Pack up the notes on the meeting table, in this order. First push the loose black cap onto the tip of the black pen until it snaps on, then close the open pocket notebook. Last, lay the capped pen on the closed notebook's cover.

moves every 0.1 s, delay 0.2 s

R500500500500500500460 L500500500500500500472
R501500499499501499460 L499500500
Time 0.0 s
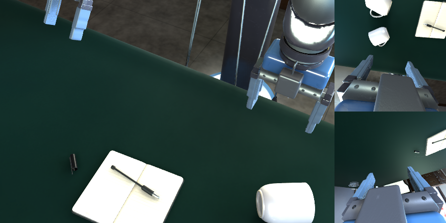C548 R438633433466582455573492432094e505599523 L550620357500600500414500551094e580585426

R501501497498503497460 L498501501
R502504493497506494500 L495503501499499501500
R503506488495509492460 L491505501498498501500
R503506486494512490500 L487507502497497501500
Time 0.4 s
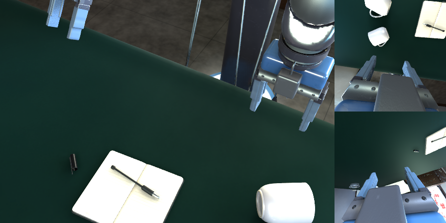C548 R438633432467583454570489430071e505599523 L549620357500600500414500551070e580585426

R503506485494513489500 L484509502496497502500
R504507485494513489500 L481510503496497502500
R504507485494513488500 L480511503496496503500
R504507486495513488500 L479512503495496503500
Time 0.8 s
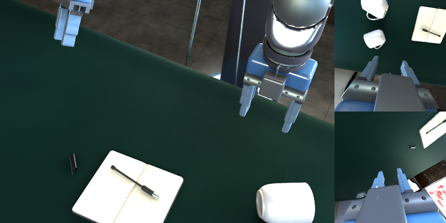C548 R440636426471583452553472420039e502599519 L543624357498600495412500547066e579586429

R504506485495513488500 L478512503495496503500
R504507485495512488500 L478512503495496503500
R503507486495513489500 L478512503495496503500
R504507486496513488500 L479512503495496503500
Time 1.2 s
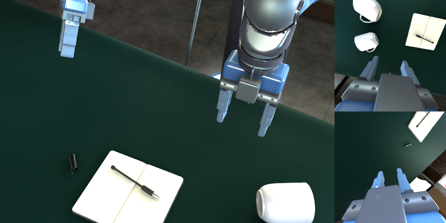C548 R441639420477584451533460415039e500598515 L534628358495599489410500543066e577588432

R504507485496513488500 L478512503496496503500
R504506485496513488500 L478512503496496503500
R504507485497513488500 L479511503495496504500
R504507485497513488500 L479512503495496504500
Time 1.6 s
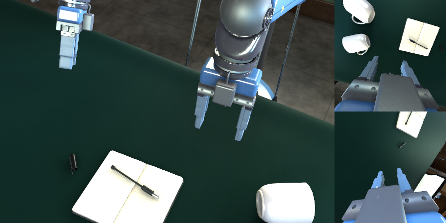C548 R443643413483585450504449414039e497597510 L523635360491598481407499536066e575588435

R504507486497513488500 L478512503496496503500
R504506486498513488500 L478511504496496503500
R503506486498513488500 L479511503495496504500
R504507486498513488500 L479512503496496504500
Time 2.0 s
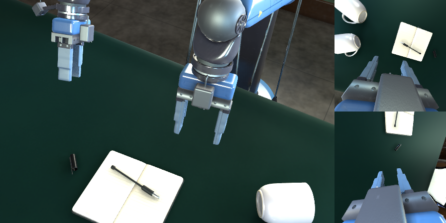C548 R445646406488585449477448418039e494596505 L514640361488596474405496530066e573589438

R504507485499514488500 L478512503496496504500
R504507485499514488500 L478511503495496504500
R504507485499513488500 L478511503496497504500
R504507486500513488500 L479511503496497504500
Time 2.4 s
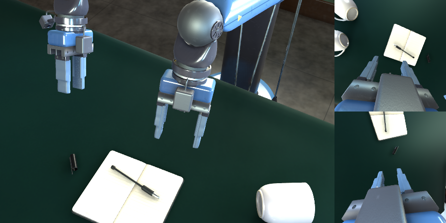C548 R446649399493586449452452427039e491594499 L504645362485593466403493524066e570588439

R503506486500514488500 L479511503496496504500
R504506486500514488500 L479511504496496504500
R504507486501513488500 L481510503496497504500
R504507486501513489500 L484509503497498503500
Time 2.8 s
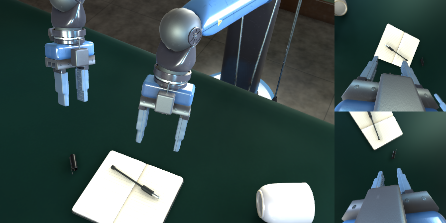C548 R448652393499586449429463439039e488591493 L495650364481590460403489519066e566587440

R504506486501513489500 L487507502498498503500
R503505489501511491500 L491504501498498502500
R502503492501508494500 L495502501
R501502496500504497500 L497501501
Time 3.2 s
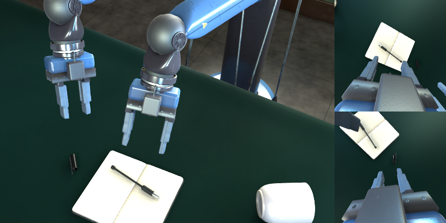C548 R450656387503587451414478454039e485587485 L488654365479587455403485516066e561585440

R500500499500501499500 L499500501500500501500
hold
R500499500500500500500
hold
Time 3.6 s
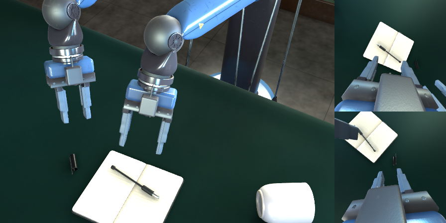C548 R450657385505587451411482459039e484585482 L487655365479586454403484516066e560584440

R500499500
hold
Re501506502 Le501505501
Re501510502 L500499500e501509501
Re501512503 Le502511501
Re501512503 Le502512502
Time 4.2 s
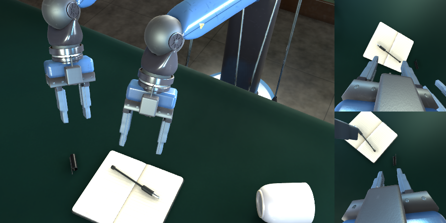C548 R450656385505587451411482459039e484585482 L487655365478586454403484516066e561585440

Re501514503 Le502514502
Re501516502 Le502516502
Re501517502 Le502517501
R500498500e501518502 Le501518501
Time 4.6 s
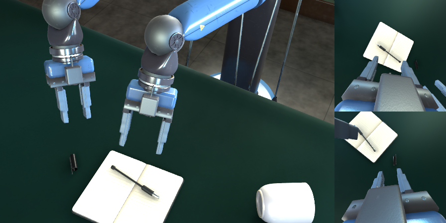C548 R450656385505587451411482459039e484591484 L487655365478586454403484516066e561590440

Re501520502 Le501519501
Re501521501 L500499500e501520501
Re500521501 Le500520500
Re500520500 Le500520500
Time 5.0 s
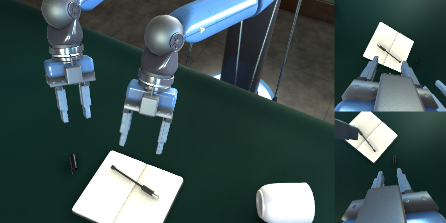C548 R450656385505587451411482459039e485599484 L487655365478586454403484516066e562598441

Re500520500 Le499520500
Re499520499 Le499520499
Re499520499 Le498520499
Re499519498 Le498519499
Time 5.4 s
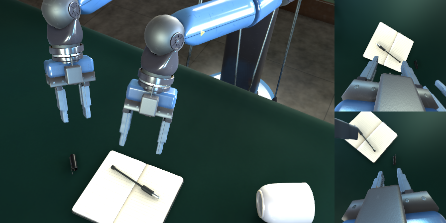C548 R450656385504587451411482459039e485608485 L487655365478586454403484516066e562608441

Re499518498 Le498518498
Re499518497 Le497518498
R500500500e498518497 Le497518498
Re498518497 Le497518498
